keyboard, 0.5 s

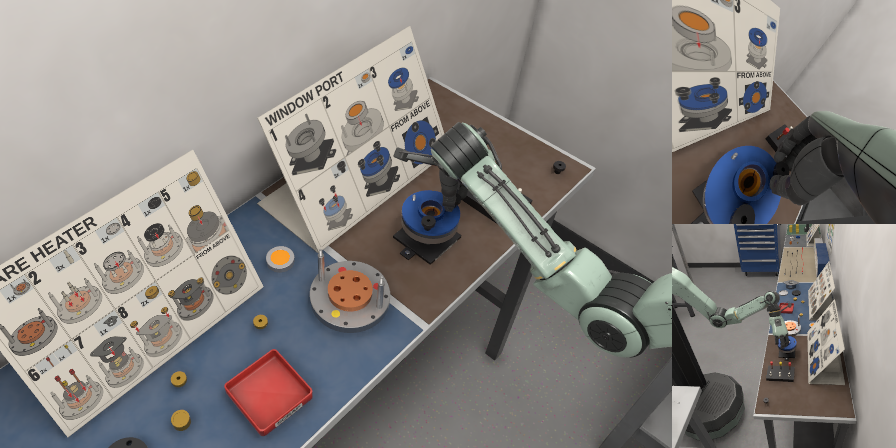R 225 906 843, 0 100 0, 45 0 90, 20, tips 20 35 149, 31 74 150, 8 76 150, -13 48 80. Camera 1899, 0 76 65, 100 0 0

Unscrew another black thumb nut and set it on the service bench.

> a1 r2 q2 x18 thumb 1 14 -3 index -1 -5 -2 middle -1 -7 -3 ring 0 0 -6
